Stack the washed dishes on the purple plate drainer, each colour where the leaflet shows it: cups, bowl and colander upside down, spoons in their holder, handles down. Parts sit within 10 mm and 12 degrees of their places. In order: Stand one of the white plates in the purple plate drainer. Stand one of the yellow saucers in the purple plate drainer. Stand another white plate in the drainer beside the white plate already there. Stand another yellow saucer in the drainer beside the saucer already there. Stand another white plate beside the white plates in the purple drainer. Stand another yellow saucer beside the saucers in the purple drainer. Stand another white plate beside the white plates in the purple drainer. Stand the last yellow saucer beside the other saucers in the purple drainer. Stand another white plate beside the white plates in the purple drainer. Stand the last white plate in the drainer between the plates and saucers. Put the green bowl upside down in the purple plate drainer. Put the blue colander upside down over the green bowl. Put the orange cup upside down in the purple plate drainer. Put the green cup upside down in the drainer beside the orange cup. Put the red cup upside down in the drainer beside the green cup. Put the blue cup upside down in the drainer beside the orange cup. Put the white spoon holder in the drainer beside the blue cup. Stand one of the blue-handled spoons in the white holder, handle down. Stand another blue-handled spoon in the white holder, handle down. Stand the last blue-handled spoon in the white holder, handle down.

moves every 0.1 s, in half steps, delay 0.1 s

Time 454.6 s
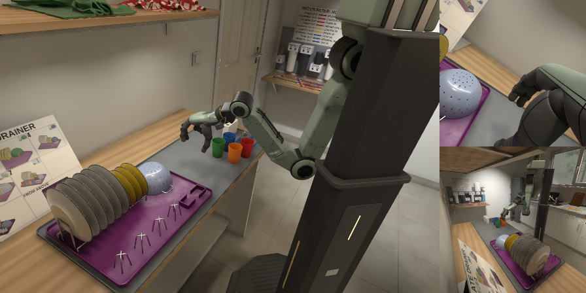C531 R490637478482598507416481551072t519511649i530601650m508601650r487549579e593643461

R540488584498492500500t500501500i501500500m500499500r500500501
R540488584500494500500i500501500
R541488582502494500500r500500501
R543488582502492502500
R543490582501494504500
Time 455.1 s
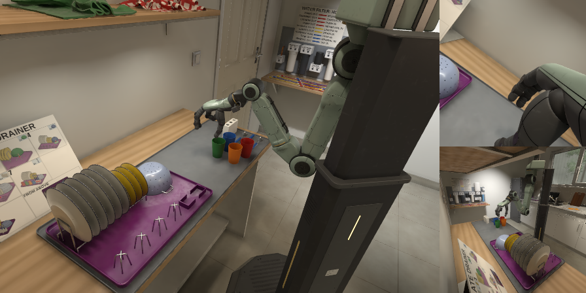C531 R502633502482598503412483544069t519512649i531601650m508600650r487549580e596643466

R542488584503494505500
R542486584505494505500
R542486584505494507500
R544486586506492509500
R546486587508492510500
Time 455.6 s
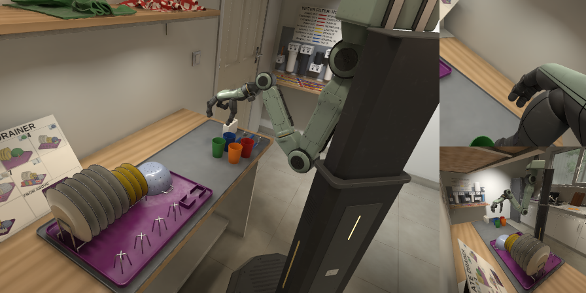C531 R514630525476597504410476537070t519512649i530601650m508600650r487549580e597643472

R548484587508494512500
R551482592509494514500
R553482592509494514500
R544486574508496512500
R529490549507498507500
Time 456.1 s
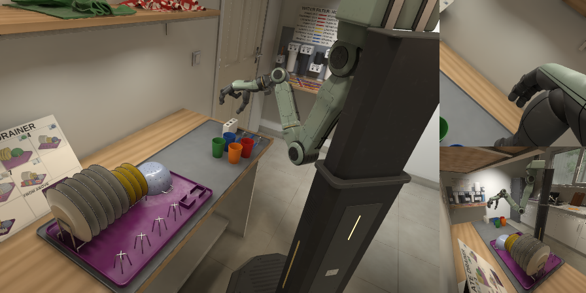C531 R527625550463593509412462528070t519512649i530601650m508600650r487549580e599641482

R513494525
R503498507502500500500
hold
hold
hold
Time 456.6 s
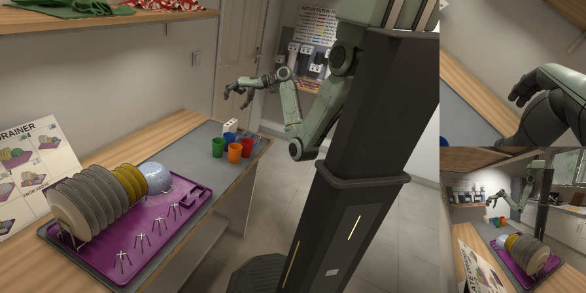C531 R531623557460591512413458525070t519512649i530601650m508600650r487549580e600641486

B499500505
B496500513
B492500523
R499500496 B488500533
B485499541
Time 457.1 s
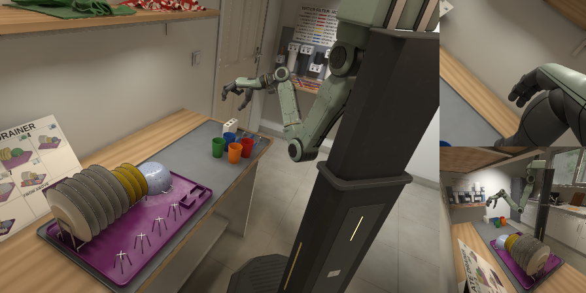C531 R527623553459591510412458522070t519512649i530601650m508600650r487549580e599641484

B483499548
B482499553
B480499558
R498500498 B478499561
B478499563
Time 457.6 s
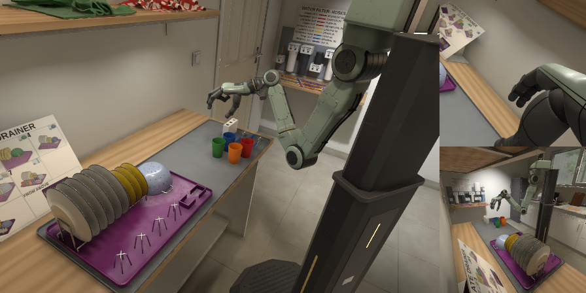C531 R510623525458591502409458505070t519512649i530601650m508600650r487549580e594641471

B478499563
B479499560
R502500502 B481499556
B482499551
B484499545
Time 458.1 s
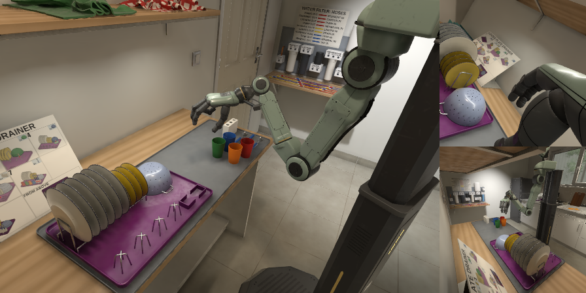C531 R497623487459591493411458483070t519512649i530601650m508600650r487549580e592641455

B487499537
R500500502 B490499527
B493500518
R499500504 B497500509
R501500504 B497500498
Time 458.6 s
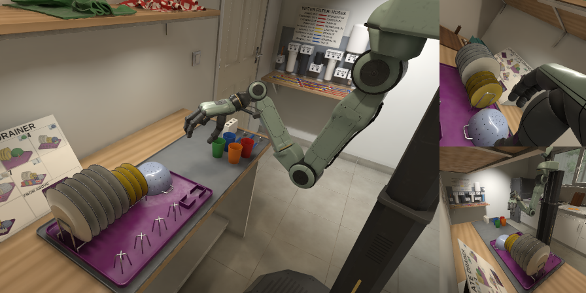C531 R494623465460591487414458472070t519512649i530601650m508600650r487549580e592641445

B491500485
B482500471
B474501460
R507496497 B468501450
B465501446
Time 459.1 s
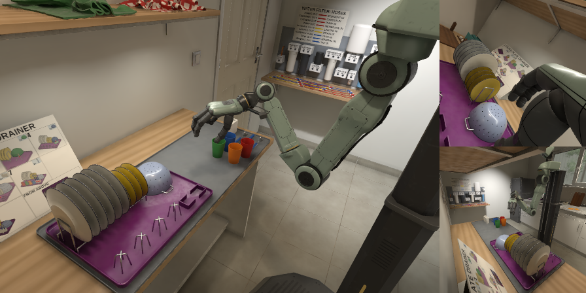C531 R503623470460591490412458478070t519512649i530601650m508600650r487549580e600641443

B464502443
B464502443
B467501450
B471501457
B477501465
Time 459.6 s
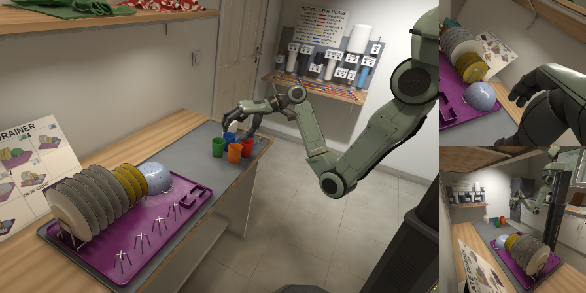C531 R530623479458591499409458497070t519512649i530601650m508600650r487549580e618641433

B486500478
B495500492
R495502503
hold
hold
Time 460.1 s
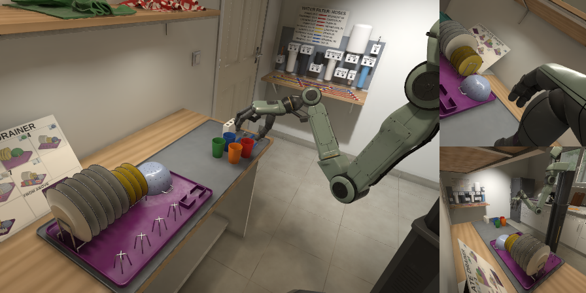C531 R540623482458591502409458504070t519512649i530601650m508600650r487549580e625641429

hold
hold
hold
hold
R495506503494506509500
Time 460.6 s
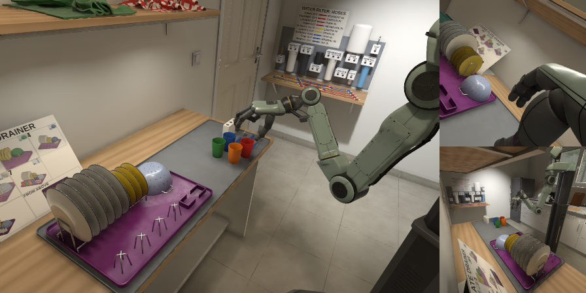C531 R540623481458591502409458504070t519512649i530601650m508600650r487549580e624641429

R491510504488512520500
R486516507481520531500
R483522513473528542500
R484526517470532545500
R486526518471534543500
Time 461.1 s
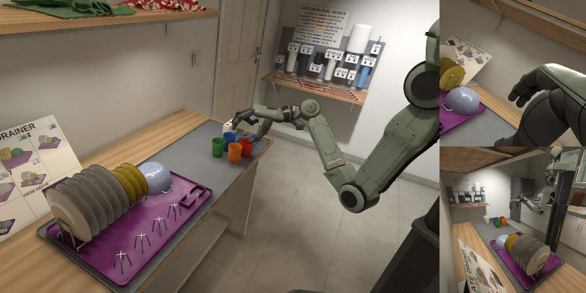C531 R536626483439579497423441524070t519512649i530601650m508600650r487549580e631643418

R489528516469534541500
R491530516470534537500
R492530519473536533500
R493530517476536530500
R495532515478536526500
